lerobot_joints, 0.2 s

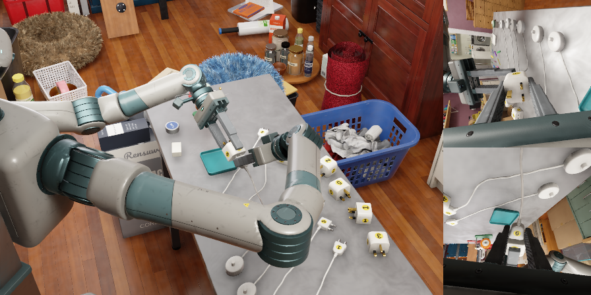R joints 44 91 -51 109 133 -60 -55, 480 -413 134, 20 71 -67, -88 44 20, 31. L joints 59 -18 -50 60 93 -79 41, 502 -372 140, -49 -76 -44, 4 48 -88, 44. Torso joints 641. Camera -546 -887 1151, 67 35 -65, 45 -89 -2
{"right_j1.pos": 43.7, "right_j2.pos": 90.9, "right_j3.pos": -51.4, "right_j4.pos": 109.0, "right_j5.pos": 132.9, "right_j6.pos": -60.0, "right_j7.pos": -55.5, "right_grip.pos": 24, "left_j1.pos": 59.3, "left_j2.pos": -17.7, "left_j3.pos": -49.9, "left_j4.pos": 59.6, "left_j5.pos": 93.4, "left_j6.pos": -79.0, "left_j7.pos": 41.0, "left_grip.pos": 35, "t1.pos": 640.9}

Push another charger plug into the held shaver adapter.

{"right_j1.pos": 44.1, "right_j2.pos": 90.1, "right_j3.pos": -50.8, "right_j4.pos": 109.4, "right_j5.pos": 132.3, "right_j6.pos": -59.8, "right_j7.pos": -54.1, "right_grip.pos": 15, "left_j1.pos": 59.1, "left_j2.pos": -18.2, "left_j3.pos": -50.1, "left_j4.pos": 59.3, "left_j5.pos": 93.1, "left_j6.pos": -78.6, "left_j7.pos": 40.8, "left_grip.pos": 25, "t1.pos": 640.9}
